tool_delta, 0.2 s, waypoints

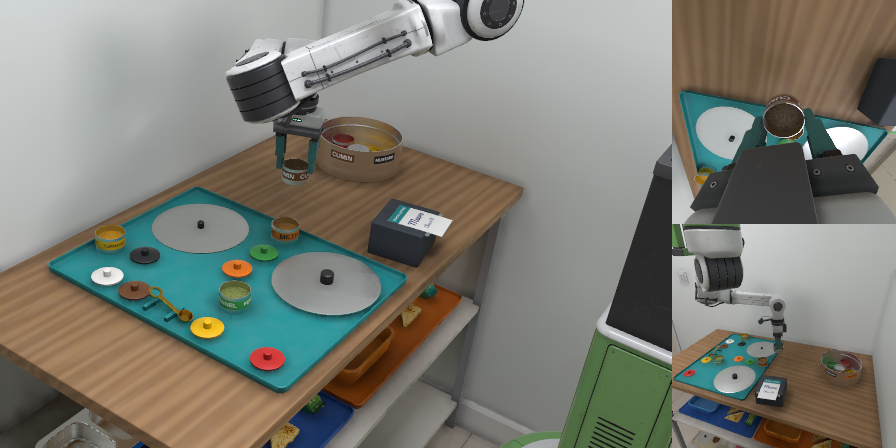R -9 757 1536, 0 100 0, 99 0 -17, 55. Base. Camera 893, 5 50 86, 100 -10 0

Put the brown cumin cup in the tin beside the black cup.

R552515500500501501490 B500500500
